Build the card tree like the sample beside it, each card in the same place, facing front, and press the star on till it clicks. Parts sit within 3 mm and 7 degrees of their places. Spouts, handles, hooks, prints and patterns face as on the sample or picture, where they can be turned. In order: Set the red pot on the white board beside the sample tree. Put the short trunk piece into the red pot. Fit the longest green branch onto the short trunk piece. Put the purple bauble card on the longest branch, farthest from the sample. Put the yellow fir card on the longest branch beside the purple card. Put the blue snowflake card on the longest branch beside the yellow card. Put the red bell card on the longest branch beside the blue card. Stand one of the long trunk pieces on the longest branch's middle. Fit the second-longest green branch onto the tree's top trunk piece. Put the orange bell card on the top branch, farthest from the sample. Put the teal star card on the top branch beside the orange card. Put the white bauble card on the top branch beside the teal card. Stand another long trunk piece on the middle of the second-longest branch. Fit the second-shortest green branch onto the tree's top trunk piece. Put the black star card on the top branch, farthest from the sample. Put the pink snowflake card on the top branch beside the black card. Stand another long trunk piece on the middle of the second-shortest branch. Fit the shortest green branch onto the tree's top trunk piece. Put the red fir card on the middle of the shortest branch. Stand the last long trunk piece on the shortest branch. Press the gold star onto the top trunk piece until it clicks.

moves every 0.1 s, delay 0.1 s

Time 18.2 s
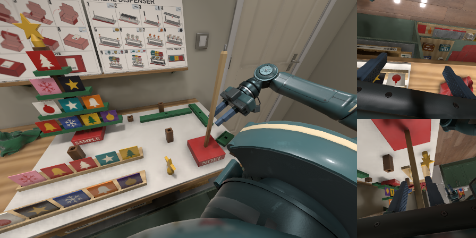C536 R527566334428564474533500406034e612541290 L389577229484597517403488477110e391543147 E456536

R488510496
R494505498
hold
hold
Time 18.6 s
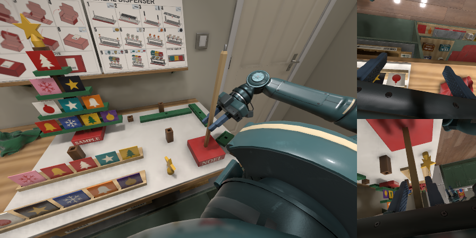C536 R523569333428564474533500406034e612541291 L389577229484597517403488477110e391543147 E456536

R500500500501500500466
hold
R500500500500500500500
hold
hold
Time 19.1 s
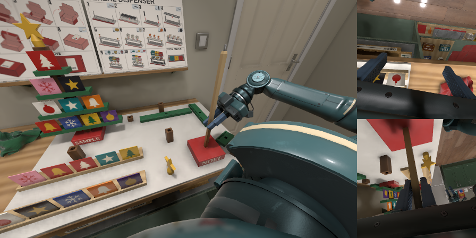C536 R523569333428564475533501406012e612541290 L389577229484597517403488477110e391543147 E456536

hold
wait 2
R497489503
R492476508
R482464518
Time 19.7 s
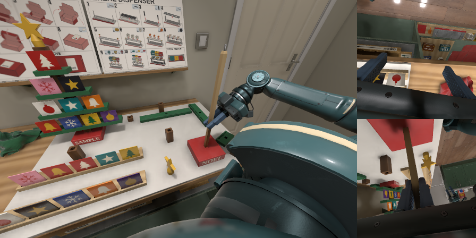C536 R522567334428565474533499406012e611540293 L389577229484597517403488477110e391543147 E456536

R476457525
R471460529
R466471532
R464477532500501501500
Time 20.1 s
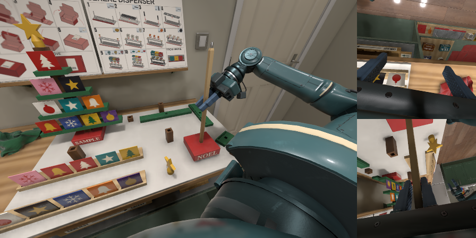C536 R512550344428565474534500406022e602539313 L389577229484597517403488477110e391543147 E456536

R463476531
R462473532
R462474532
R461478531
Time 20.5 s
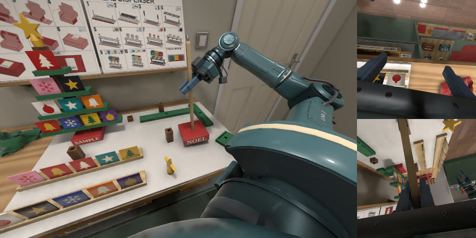C536 R496542357428564474534500406015e586540331 L389577229484597517403488477110e391543147 E456536

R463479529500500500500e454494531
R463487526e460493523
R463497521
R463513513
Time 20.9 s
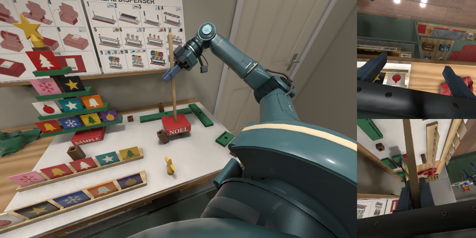C536 R480537369428564473534499406013e568538342 L389578229484597517403488477110e391543147 E456536

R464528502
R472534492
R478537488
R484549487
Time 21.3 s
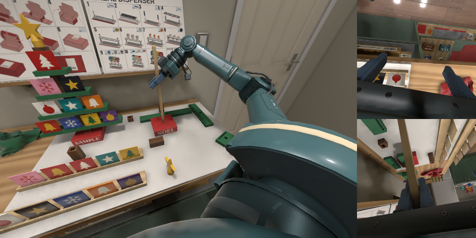C536 R466545371426562476533503406012e563541344 L389578229484597517403488477110e391543147 E456536

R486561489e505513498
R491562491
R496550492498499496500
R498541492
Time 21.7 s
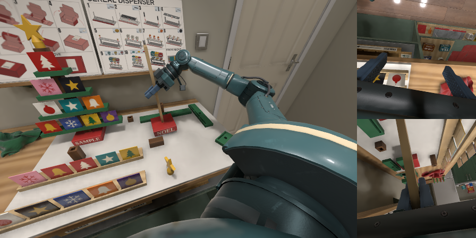C536 R462559370425562476532503405012e564545344 L389578229484597517403488477110e391543147 E456536

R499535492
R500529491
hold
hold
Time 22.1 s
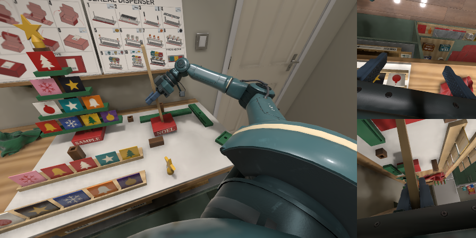C536 R462563370425562476532503405012e565545344 L389578229484597517403488477110e391543147 E456536

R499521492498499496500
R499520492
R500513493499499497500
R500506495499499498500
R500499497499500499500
